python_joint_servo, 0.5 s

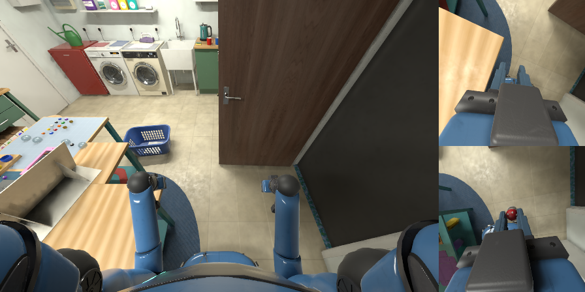R joints 3 -9 136 2 -103 -3, 427 -230 965, 41 0 -91, 0 -100 0, 24. L joints 12 -6 133 1 -104 1, 435 288 961, 38 6 -92, 22 -98 2, 27. Torso joints 706. Base. Head 0 49. Camera 109 0 1630, 66 0 -75, 0 -100 0
right.servo_j([0.059, -0.156, 2.376, 0.028, -1.795, -0.044])
right.gripper.move(0.024)
left.servo_j([0.211, -0.106, 2.321, 0.019, -1.816, 0.020])
left.gripper.move(0.027)
torso.move(0.706)
base.move(0.000, 0.000, 0.000)
head.move(-0.002, 0.849)

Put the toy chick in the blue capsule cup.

right.servo_j([0.058, -0.156, 2.376, 0.027, -1.796, -0.043])
right.gripper.move(0.022)
left.servo_j([0.437, -0.011, 2.199, -0.018, -1.821, 0.143])
left.gripper.move(0.030)
head.move(-0.005, 0.849)
